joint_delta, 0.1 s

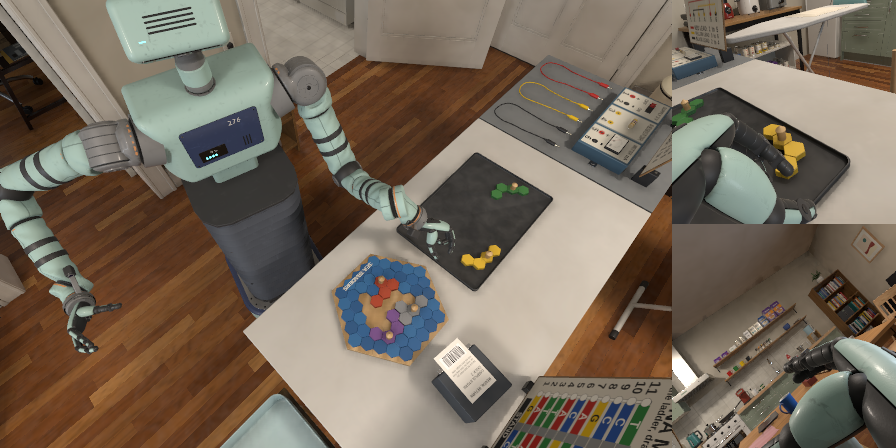R joints -37 67 1 109 32 56 80, 336 -422 147, 58 80 13, 77 -59 22, 81, tips 13 -10 103, 18 89 104, 3 90 105. L joints 26 12 8 109 12 -110 123, 550 367 92, 59 -6 -80, -11 -99 0, 15, tips 13 -20 105, 13 -59 105, 6 -37 62. Torso joints 246. Base. Camera 795 -47 930, -47 22 -85, 48 87 -4

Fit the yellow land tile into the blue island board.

L542490532437448471543499t500500500i500500500m500500499 B500500500
